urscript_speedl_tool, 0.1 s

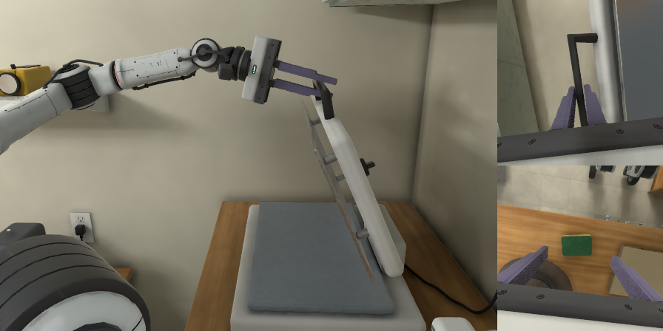R -83 374 142, 0 100 0, 6 0 100, 128. L 158 120 832, 94 25 -24, -25 97 2, 18. Camera 535, -1 32 95, 100 2 0

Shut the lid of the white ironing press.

speedl(in_tool([0.000, 0.000, 0.000, 0.00, 0.00, 0.00]), a=5) # right
rq_move(0) # right
speedl(in_tool([0.021, 0.151, -0.130, -0.10, 0.07, 0.02]), a=5) # left
rq_move(255) # left
